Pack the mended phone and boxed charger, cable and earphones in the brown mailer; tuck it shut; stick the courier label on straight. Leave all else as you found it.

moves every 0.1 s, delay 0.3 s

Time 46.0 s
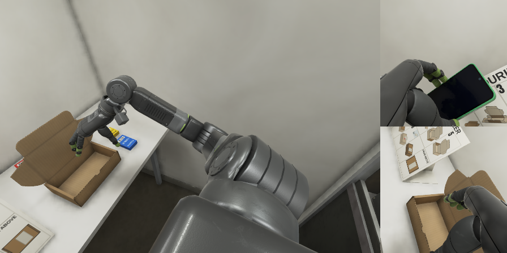C544 R427611346490599496409490461096t515488623i521606624m504606625r487607622l472604602e519603347 L343580232465593511589537473065t513493624i524413625m507412626r489457556l478458551e413608188 E437543

B515453509
B514455508
B513460507
B512463506
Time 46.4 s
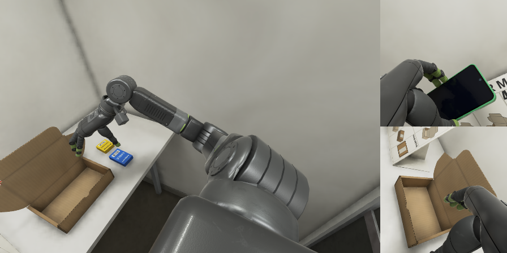C544 R427611346490599496409490461096t515488623i521606624m504606625r487607622l472604602e519603346 L343580232465593511589537473065t513493624i524413626m507412626r489457556l478458551e413608188 E437543

B510467506
Lt503477498 B509471505
B508474505
B507479504
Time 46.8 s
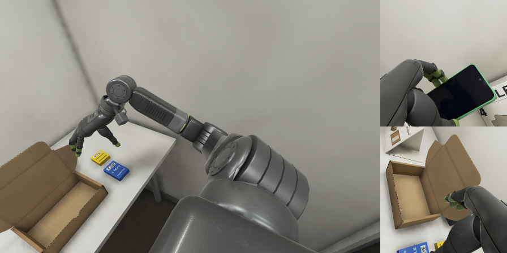C544 R427611346490599496409490461096t515488623i521606624m504606625r487607622l472604602e519603348 L343580232465593511589537473065t513493624i524413626m506412625r489457556l478458551e413608189 E437543

B505483503
B504487502
B502491501
hold
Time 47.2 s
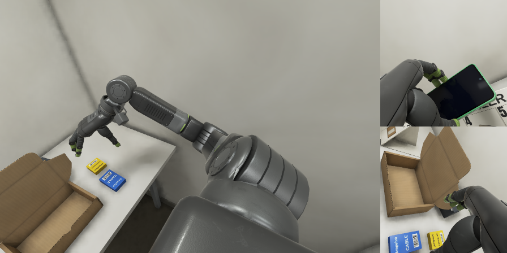C544 R427611346490599496409490461096t515488623i521606624m504606625r487607622l472604602e519603346 L343580232465593511589537473065t514493624i524413626m506413625r489457556l478458551e413608188 E437543

hold
hold
hold
hold
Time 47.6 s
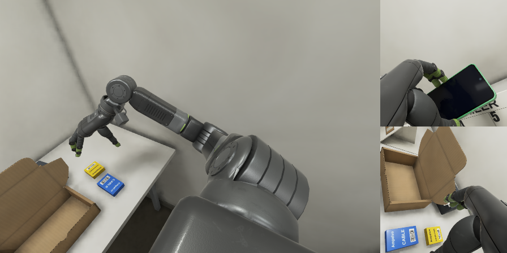C544 R427611346490599496409490461096t515488623i521606624m504606625r487607622l472604602e519603346 L343580232465593511589537473065t514493624i524413626m506413625r489457556l478458551e413608187 E437543

Lt503476497i498513499
hold
hold
hold
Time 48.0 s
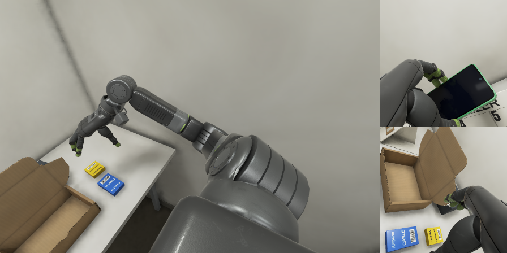C544 R427611347490599496409490461096t515488623i521606624m504606625r487607622l472604602e519603347 L343580233465593511589537473065t514493624i524413626m506413625r489457556l478458551e413608189 E437543

E504500
E522501
E551503
E586505
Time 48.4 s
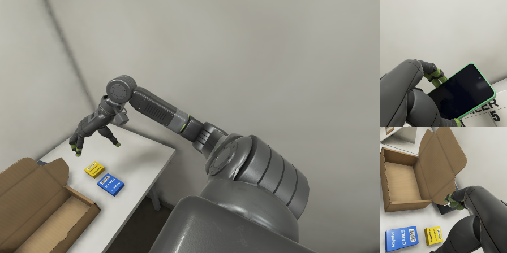C544 R427611346490599496409490461096t515488623i521606624m504606625r487607622l472604602e519603347 L343580233465593511589537473065t516493624i523413625m506413625r489457556l478458551e413608188 E437543

E616506
Lt501477498 E634506
E638507
E626506
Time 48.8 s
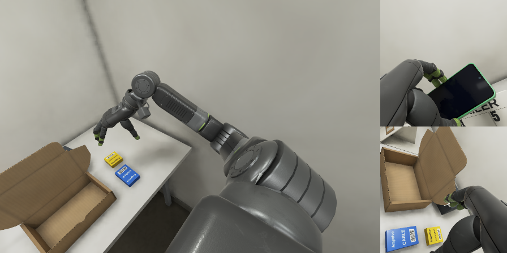C544 R448611358490599498403490477096t515488623i521606624m504606625r487607622l472604602e539602343 L346580260467593517583537458065t516493624i523413625m506413625r489457556l478458551e407607205 E447544

E602505
E567503
hold
Lt500476498i500513500
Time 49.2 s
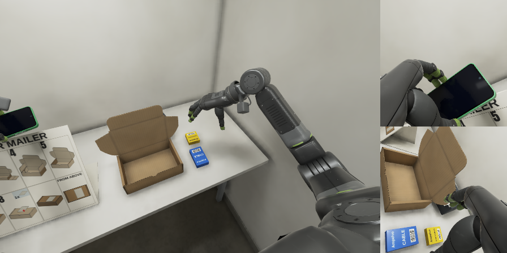C546 R526611367490599504406490533096t515488623i521606624m504606625r487607622l472604602e593602306 L387579340481593532547537420065t515493624i523413625m506413625r489457556l478458551e408607261 E480545

hold
hold
hold
hold
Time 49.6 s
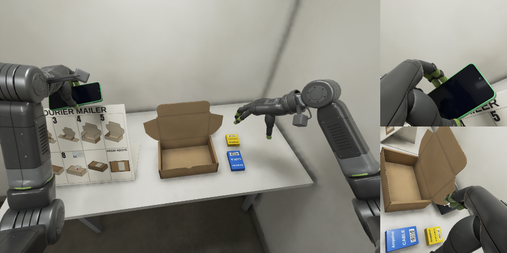C546 R556610358491599506416490554096t515488623i521606624m504606625r487607622l472604602e608602283 L415579364489593535527537411065t515493624i524413625m506413625r489457556l478458551e417607282 E493546

R499505499500496499500t500501500i500499500m500499500r500499500l500499500 L509500496499500500500
R499513499500491499500t500505501i500498501r500496500l500497502 L521503492498501499500
R498523498499485498500t500501500m500498500r500498500l500499501 L536506487497502499500
R497530498499481497500t500507501i500495501r500495500l500497502 L546508484495502499500e515505502
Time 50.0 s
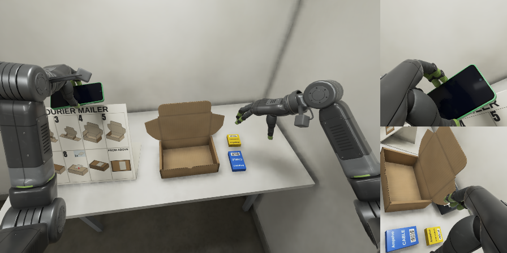C546 R557610358491599506416490554096t515488623i521606624m504606625r487607622l472604602e608602283 L415579364489593535527537411065t514493624i524413626m506413625r489457556l478458551e417607282 E493546

R497534498499478496500t500515503i500490502m500496501r500496500l500497502 L551509483494502499500e508500503
R497535498499477496500t500505500i500495500m500495500r500496500 L552511483494503499500t502481496i499512498m500512499e504498504
R496534498499477497500i500498500r500496500l500497502 L551514484494503499500t500514501i500496500m500500501r501502507l501502506e501496505
R496533498500479497500t500498499i500499499m500496500r500496500 L550518487494503498500e500495506
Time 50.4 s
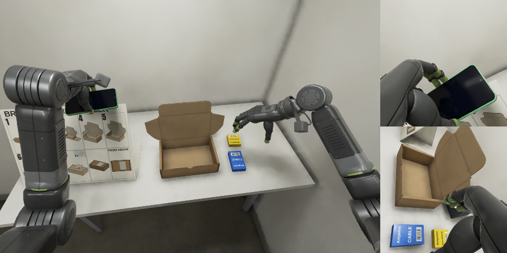C546 R556620358494600503407493536096t515492624i521602625m504605625r488603622l472602604e606603284 L429582360491595531526532409049t514482624i524419626m506417624r489457556l478458551e423609283 E493546

R497525499500483497500m500495500r500497500l501497501 L548524491494503498500r500501506e501495505
R498518498500488497500t500505501i500499500m500499500l500499500 L546530496494503498500m500498501e501495505
R498507499500494499500t500510501i500497501m500499500 L542535500494503498500r500500502l500500502e502497504
R499501499t500499500i500499500m500498500 L538538504494502498500r500500502e504498504
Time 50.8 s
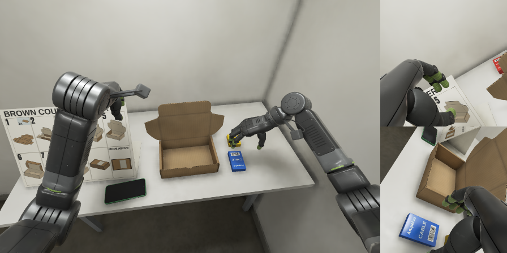C546 R555635358498600500400498504085t515498624i521596626m504599625r488597622l472597606e601603288 L451588354493597524523525406043t515481624i523423625m506422625r490459561l479460556e423607285 E493546

Ri500501500 L538539505494503498500r500500502e506497505
L538540506494503498500l500500501e505493508
Ri500501500 L537540506495502498500e509494508
R499499499 L536539506495502498500e518501504
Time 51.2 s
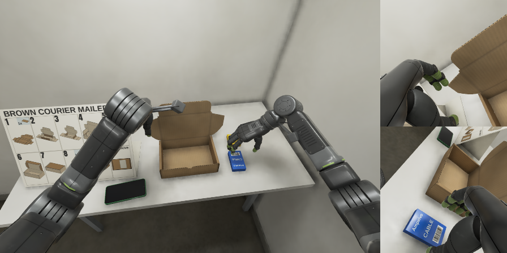C546 R554640357500600500400500493077t515503625i521593626m504596625r488596622l473593608e599603290 L472605354496599514519514403051t515487624i523421625m506420625r490459565l478460558e425605287 E493546

L537539505495503498500l501501501e526507501
L535537505495503498500e528507500
L528530504496502499500
L520521503498501499500
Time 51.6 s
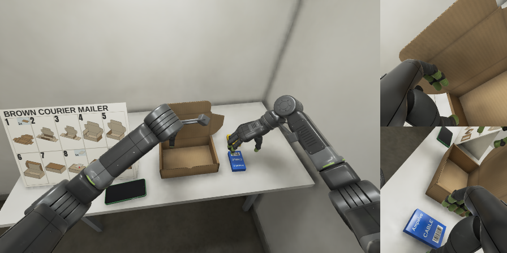C547 R554640357500600500400500493081t515499625i521595626m504595625r488596622l473593608e599603290 L487621356498600506517507402051t515487624i523421625m506420626r490459565l478460559e430604289 E493546

L509510501
hold
hold
hold
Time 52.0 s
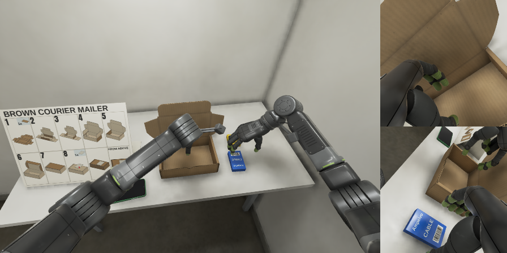C547 R554640357500600500400500493081t515499625i521595626m504595625r488596622l473593608e599603290 L499634358499600500514500401051t515487624i523421625m506420626r490459566l479461560e439606289 E493546

hold
hold
L492498493t500501500i500499500m500499500
L482497485t500502500i500497500m500497500
